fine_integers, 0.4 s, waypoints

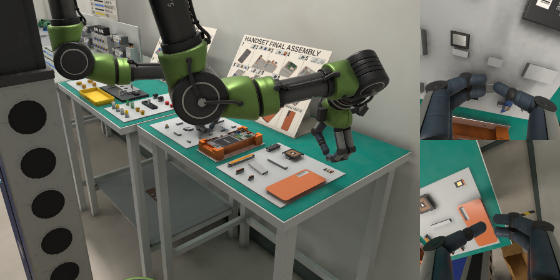R 483 -337 93, 0 0 -100, -26 -97 0, 10, tips 0 -14 129, 12 13 131, -12 13 131. L 475 144 0, 0 0 -100, 98 17 0, 10, tips 0 14 129, 12 -13 130, -12 -13 130. Base. Camera -229 -817 527, 54 73 -43, 80 -60 -2
48320,-33741,9300,31151,-4062,22,1027,0,-1422,12914,1151,1315,13082,-1152,1315,13082,47537,14353,19,20176,24066,-11,990,0,1381,12889,1152,-1309,13023,-1151,-1331,13026,0,0,0

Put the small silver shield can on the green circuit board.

48414,-33723,9280,31157,-3910,16,1016,0,-1428,12909,1151,1261,13098,-1152,1260,13098,47508,14375,-132,20204,24194,-140,186,0,912,12916,1151,-909,13123,-1152,-831,13026,42,-7,-2
